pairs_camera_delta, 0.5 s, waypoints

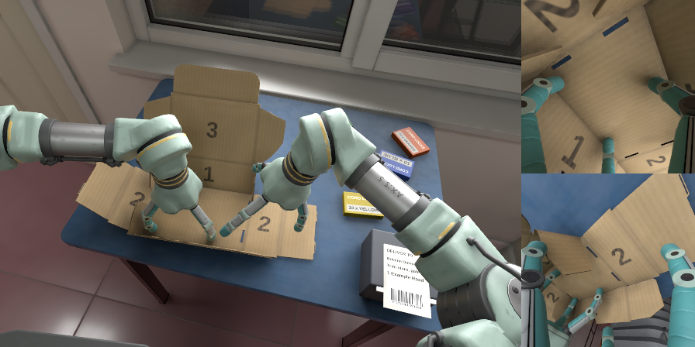R 6 69 634, -36 49 79, 15 87 -47, 142, tips 0 -90 143, 71 41 147, -86 49 137. L -159 91 675, -2 58 82, 16 -80 57, 121, tips 0 65 146, 60 -36 145, -61 -35 145. Base. Camera 620, 2 -58 -81

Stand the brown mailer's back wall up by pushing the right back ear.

R: position x=-1 y=+23 z=-6 rotation rx=-0.1 ry=-1.8 rz=-2.5 thumb thumb_x=+0 thumb_y=+12 thumb_z=+5 index index_x=-1 index_y=-1 index_z=+0 middle middle_x=+0 middle_y=+0 middle_z=+0 | L: position x=-3 y=+14 z=+17 rotation rx=-0.2 ry=+0.2 rz=+0.7 grip=-15 thumb thumb_x=+0 thumb_y=+1 thumb_z=+0 index index_x=-3 index_y=+3 index_z=+1 middle middle_x=+4 middle_y=+2 middle_z=+1
